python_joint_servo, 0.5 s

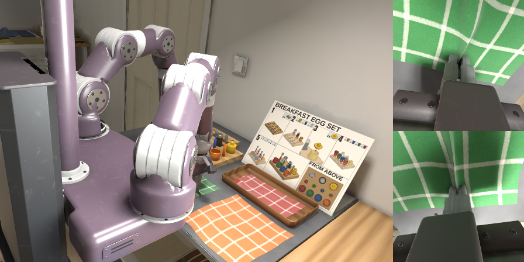R joints -37 53 25 78 0 24 -53, 402 74 813, 0 0 -100, 100 0 0, 2. L joints 12 43 32 95 -2 10 -100, 402 261 813, -1 0 -100, -100 -1 1, 7. Torso joints 751. Base. Camera -264 -609 1474, 62 66 -42, 76 -64 11
right.servo_j([-0.654, 0.922, 0.434, 1.368, 0.001, 0.418, -0.920])
right.gripper.move(0.002)
left.servo_j([0.203, 0.745, 0.566, 1.663, -0.027, 0.173, -1.737])
left.gripper.move(0.007)
torso.move(0.751)
base.move(0.000, 0.000, 0.000)

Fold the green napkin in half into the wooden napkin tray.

right.servo_j([-0.671, 0.898, 0.450, 1.400, -0.004, 0.401, -0.908])
right.gripper.move(0.024)
left.servo_j([0.202, 0.758, 0.549, 1.642, 0.000, 0.209, -1.766])
left.gripper.move(0.017)
